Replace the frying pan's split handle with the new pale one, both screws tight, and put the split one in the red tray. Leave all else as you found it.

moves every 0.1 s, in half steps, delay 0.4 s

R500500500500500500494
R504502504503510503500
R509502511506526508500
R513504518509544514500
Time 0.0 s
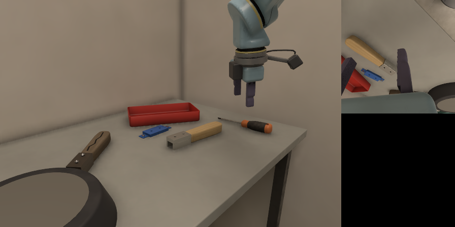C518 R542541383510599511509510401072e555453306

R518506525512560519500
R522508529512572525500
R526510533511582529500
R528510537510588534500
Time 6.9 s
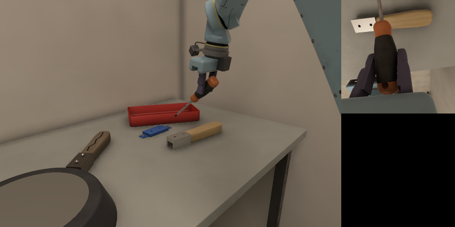C518 R519538411491599510571500571032e529465327

R500502500
hold
hold
R496512504
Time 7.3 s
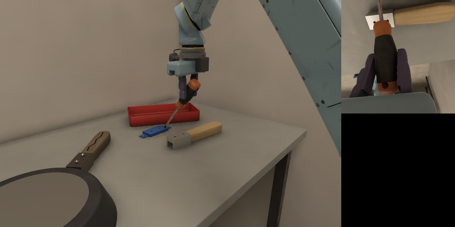C518 R509541407501600501571499571032e522468328

R489530509
R483528512
R483512512
R486500512
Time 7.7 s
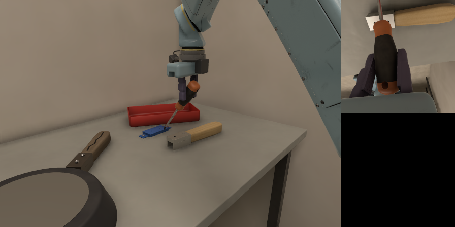C518 R509542407500600501570499571032e522468328

R488492513500500503500
R486486515502500504500
R482482519504500504500
R477482522504500504500
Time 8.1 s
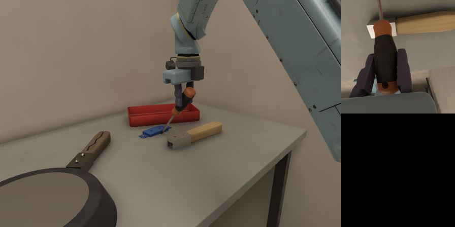C518 R507546409500600501570499571032e519471331

R475482523504500504500
R477484525504500504500
R477486525506500505500
R474488528507500507500
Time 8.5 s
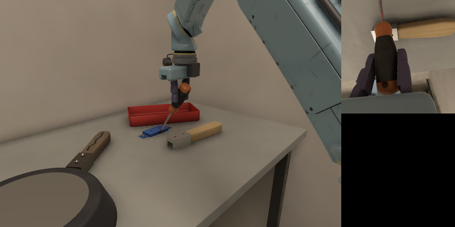C518 R504544412499600501570500571032e518473333

R474488528509500505500
R473490526507502507500
R473492526507502507500
R473494526507500507500
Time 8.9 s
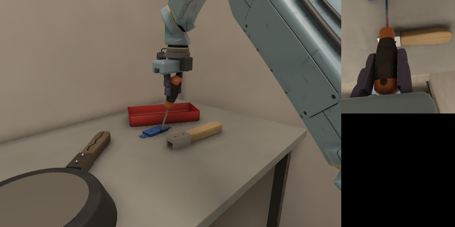C518 R498541417497600503570501571032e517476336

R473496526
R479498519504500504500
R490498510504500504500
R503496497
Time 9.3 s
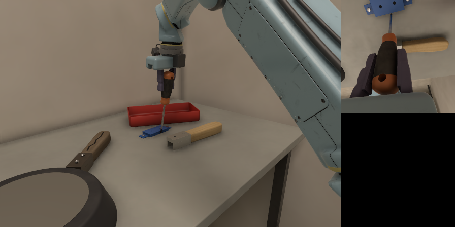C518 R493539422494600506571500571032e515479340

R514492488
R518480484
R517466485
R508472491
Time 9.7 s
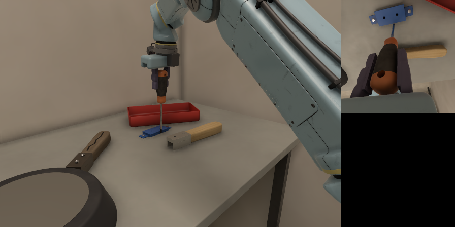C518 R489538426493599507570500571031e514482343

R504488496
hold
hold
R499472499
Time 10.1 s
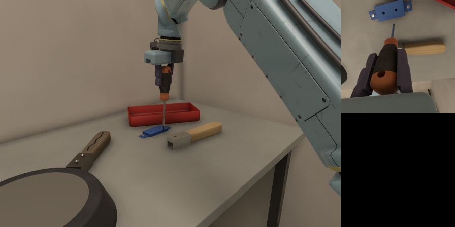C518 R492534423491599509570500571031e516478339

R494446495
R474446475497506500500
R446466455496512499500
R423484436496516496500
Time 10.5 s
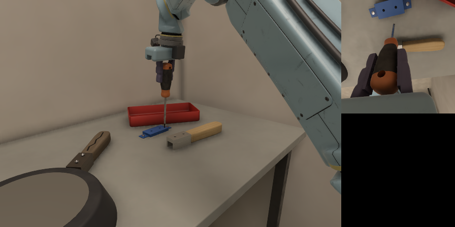C518 R493533423492599509570500571031e517477339

R414492425494520497500
R413496423494520497500
R410496424493520496500
R408496422493520496500
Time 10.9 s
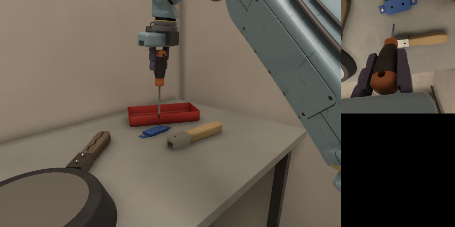C518 R487523418492599508573501568031e515476335

R410498424496520496500
R411498422496518496500
R417500428496518496500
R439516448496514499500
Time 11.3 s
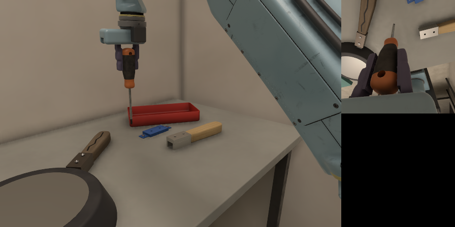C518 R468521401496600504583501556031e506476326

R467532471497506500500
R488526489
hold
R501498501500500500500
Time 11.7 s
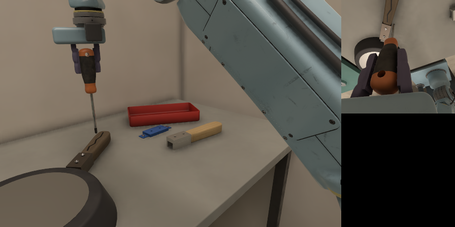C518 R448521385500600501590500544031e497479319

hold
hold
R504508484
R505516472
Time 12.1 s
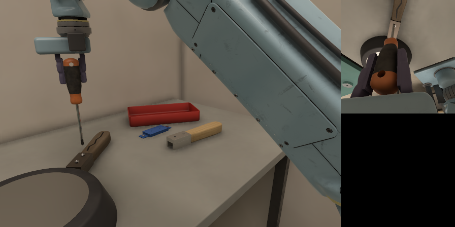C518 R444526381500600500591500541031e494481316

R504516476
R501512493
R500512500e503498503
R500512500
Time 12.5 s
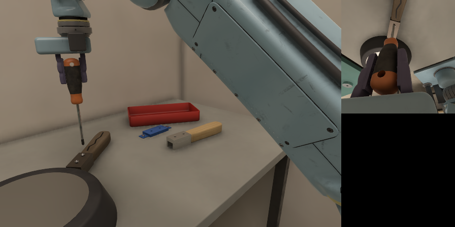C518 R444527380500600500591500541031e495480315

R501510501
R497508500500494500500
R490508502500454500500
R483508503499412499500
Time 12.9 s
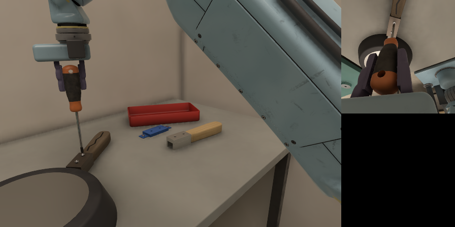C518 R445530377500600500591500541031e495478312

R480508501499392499500
R481508496500388500500
R483508492500386500500
R484510491499384499500
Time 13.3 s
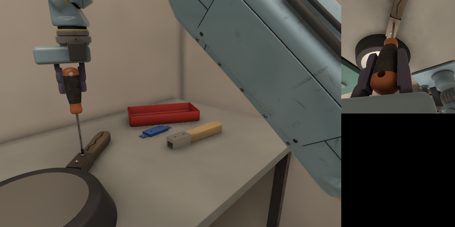C518 R444530377500600500585500553031e496478313

R487510488499382499500
R490508485499386499500
R494508489500420497500
hold
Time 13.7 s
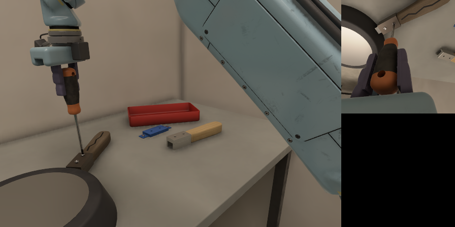C518 R440530377500600501519499598031e498478318

R500506500500494500500
hold
R500506500500496500500
R500508494501462499500
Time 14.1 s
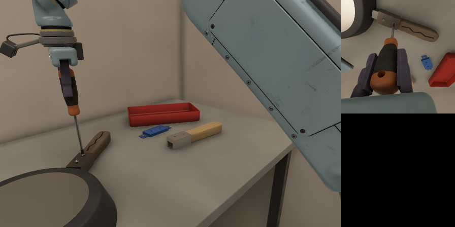C518 R438531374500600500447500585031e500478320

R498508487501420499500
R501508484500396497500
R505508486499392499500
R510506487500392500500
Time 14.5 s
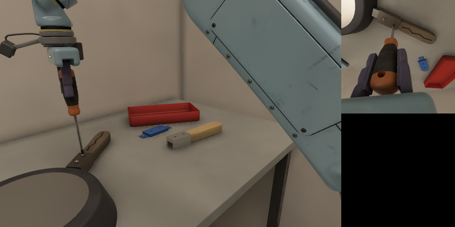C518 R438531374500600500443500582031e500477320

R512508487501390499500
R512508490501388499500
R515508492501390499500
R517508497501390499500
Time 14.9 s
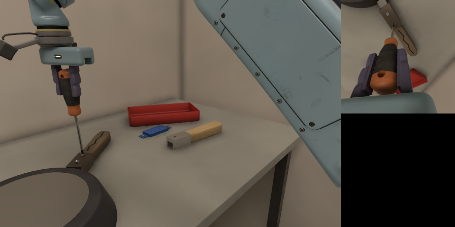C518 R438531370500600500404500528031e504475321

R518508501500388500500
R517506505500392500500
R514508508500392500500
R513508510500394500500
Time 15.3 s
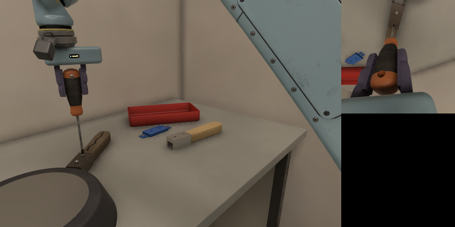C518 R441531368500600500414500450031e509472322

R510508512500394500500
R509508514500394500500
R505508515500398500500
R503508517499398501500e515510531
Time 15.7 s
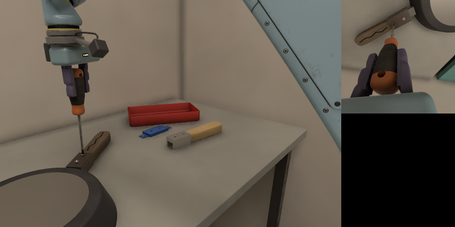C518 R445531368500600500477500403031e514471325

R499508518499398501500e512514534
R496508519499400501500
R492508517499398501500
R492508514499406501500
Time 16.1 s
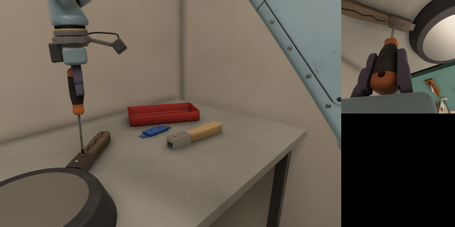C518 R447531371501600501551500414031e517471329

R493508510499440501500
R496508504499478501500
R497508500499496501500
hold
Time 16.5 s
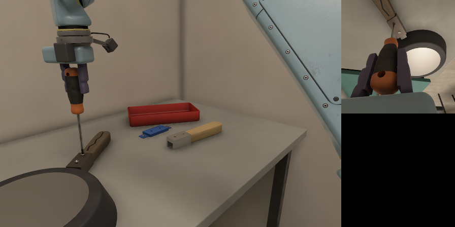C518 R447530375501600501596499472031e518474335

R499506499
R500498500499504501500
R501490499499514501500
R504488493499548501500
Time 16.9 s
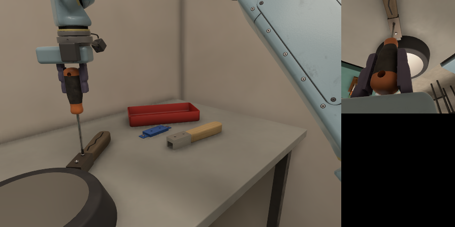C518 R447530376500600501600500498031e518475337

R507494487500582500500
R505500486500596500500
R502500483500600500500
R499498483501600501500
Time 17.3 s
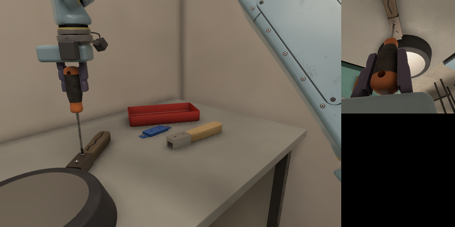C518 R447529375500600500599500489031e519475336

R495500485501600501500
R494498486500600500500
R491500486500602500500
R487500488500600500500
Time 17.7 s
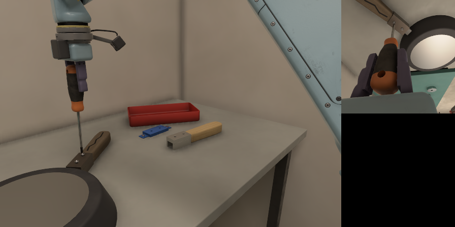C518 R448529372500600500567500426031e518472332

R486500489500602500500
R484500493500606500500
R483498498500604500500
R482500502500604500500
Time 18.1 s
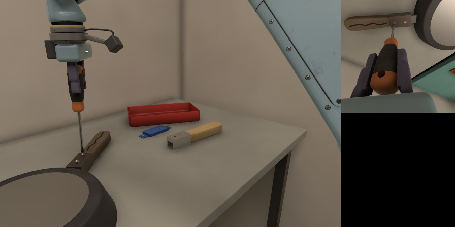C518 R446529369500600500499500400031e516470327

R482502505500606500500
R483500506501608501500
R485498510501610501500
R488500513499612501500
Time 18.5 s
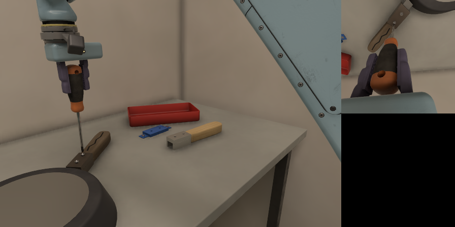C518 R442529368501600500429500430031e511471323

R491500516499610501500e482514502
R495498520500612500500
R498500520500616500500
R502502518500616500500
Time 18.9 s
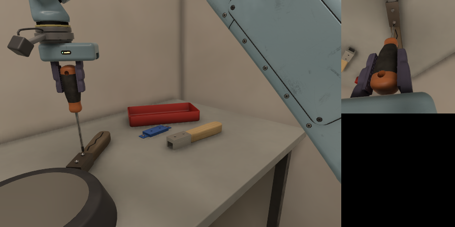C518 R439529369500600500400500504031e506474321

R506500517501614501500
R510500518501616501500
R512500514500602500500
R509500508500564500500
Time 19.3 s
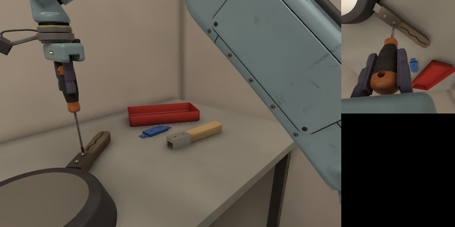C518 R438529373500600500437500578031e501477321

R503504503500528500500
R503510500500508500500
R499514499500488500500
R493508493500444500500
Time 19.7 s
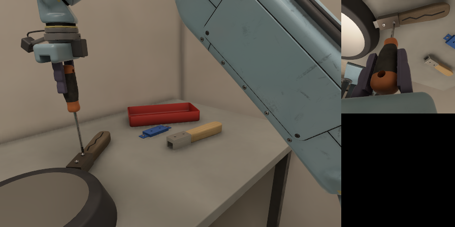C518 R440529377500600500510500599031e498479319

R490506488500406500500
R490506485499390499500
R492506482499386499500
R497506483499386499500
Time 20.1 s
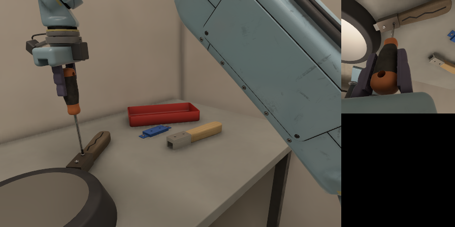C518 R440531376500600500507500600031e498479319

R501506482499388499500
R505506483500386497500
R508506483501384499500
R512506487500384497500
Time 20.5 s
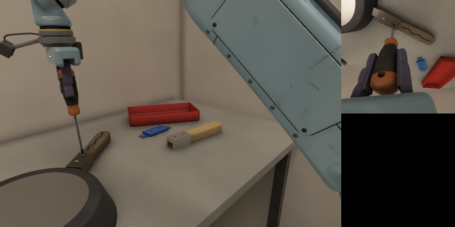C518 R438531373500600500433499575031e500477320

R515506490500386497500
R517506494501388499500
R518506495501390499500
R518506501501388499500
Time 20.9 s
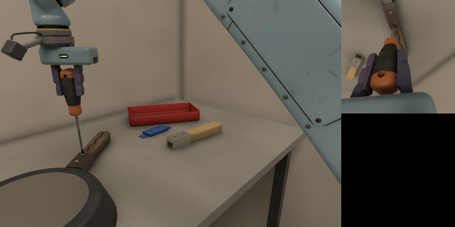C518 R439531369500600500400500500031e505474321

R519506504501388499500
R517506508501390499500
R514506511501392499500
R513506512500394500500
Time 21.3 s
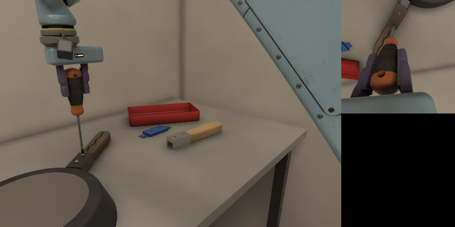C518 R442530367500600500432500427031e510472323

R510506515500394500500e519504529
R506506517500394500500
R503506520500394500500
R501506517500396500500
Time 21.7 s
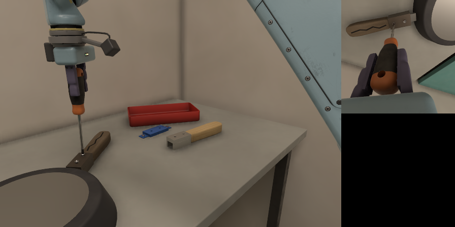C518 R446530369500600500504500400031e515471326

R498506517500398500500
R495506517500396500500
R493506516500404500500
R496506510499440501500
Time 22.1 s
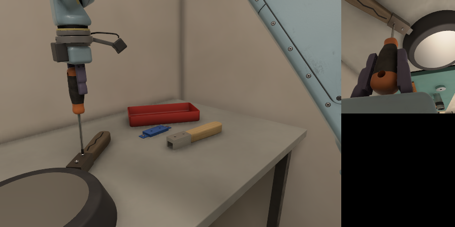C518 R448530372501600500573500431031e518472332

hold
R499506501500496500500
hold
hold
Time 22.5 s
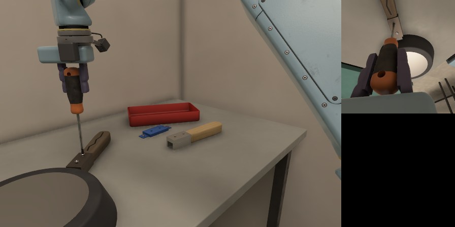C518 R447530375500600501600500494031e519474336

R500496500500502500500
R501490499500512500500
R504488493500548500500
R507494487500582500500
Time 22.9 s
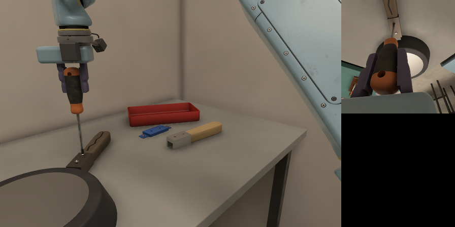C518 R447530376500600500600500498031e519475337

R504500484500596500500
R502498483501600501500
R499498483501600501500
R497500483500602500500
